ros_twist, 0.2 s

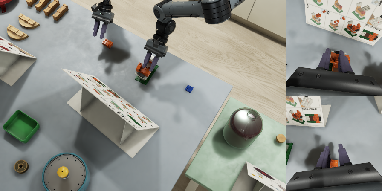R 473 -317 107, 70 12 -71, 17 -98 0, 26. L 501 -8 120, 71 2 -70, 3 -100 0, 26. Camera 1224 421 1484, -38 -24 -89, -54 84 0

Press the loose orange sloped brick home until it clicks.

right_twist: {linear: {x: 0.000, y: 0.000, z: 0.000}, angular: {x: 0.00, y: 0.00, z: 0.00}}
right_gripper: {position: 0.026}
left_twist: {linear: {x: -0.109, y: -0.005, z: 0.123}, angular: {x: 0.00, y: 0.00, z: 0.00}}
left_gripper: {position: 0.066}
